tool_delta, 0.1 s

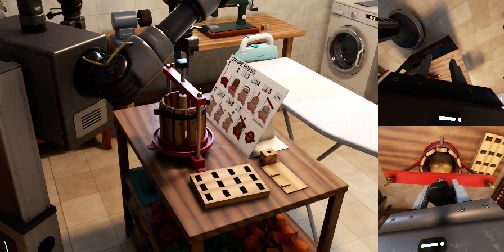R -15 538 1350, 1 100 0, 65 0 -76, 55. L -444 535 1537, 0 100 0, 28 0 96, 44. Base. Camera 1681, 0 50 87, 100 -1 0

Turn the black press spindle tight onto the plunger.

R495499500500499563490 L501499499 B500500500
